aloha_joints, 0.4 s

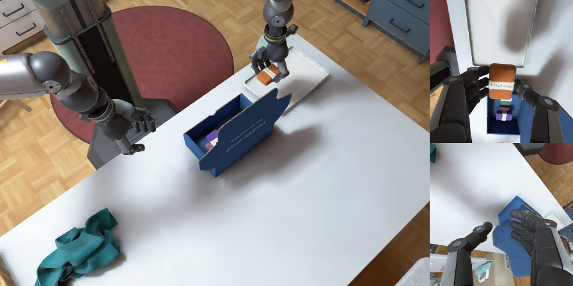R joints 98 46 -104 118 -60 -2 29, 519 -121 1050, 14 31 -94, -68 72 13, 32, tips 0 -25 145, 23 24 146, 0 24 146, -23 24 147. L joints 95 53 -114 99 -68 -1 -44, 536 320 962, 1 0 -100, 100 0 1, 41, tips 0 30 145, 23 -29 147, 0 -29 146, -23 -29 146. Torso joints 855. Base. Camera 1003 -242 1841, -39 28 -88, 64 77 -4
[1.654, 0.920, -1.987, 1.732, -1.195, -0.020, -0.771, 0.33, 0.000, 0.030, 0.145, 0.023, -0.029, 0.147, 0.000, -0.029, 0.146, -0.023, -0.029, 0.146, 1.709, 0.797, -1.813, 2.060, -1.055, -0.041, 0.512, 0.25, 0.000, -0.025, 0.145, 0.023, 0.024, 0.146, 0.000, 0.024, 0.146, -0.023, 0.024, 0.147, 0.855, 0.000, 0.000, 0.000]

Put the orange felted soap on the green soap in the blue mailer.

[1.600, 0.694, -1.957, 1.693, -1.183, -0.040, -0.591, 0.21, 0.000, 0.017, 0.141, 0.023, -0.022, 0.145, 0.000, -0.021, 0.145, -0.023, -0.021, 0.145, 1.705, 0.796, -1.816, 2.060, -1.052, -0.045, 0.510, 0.26, 0.000, -0.025, 0.145, 0.023, 0.023, 0.146, 0.000, 0.025, 0.147, -0.023, 0.024, 0.147, 0.857, 0.000, 0.000, 0.000]
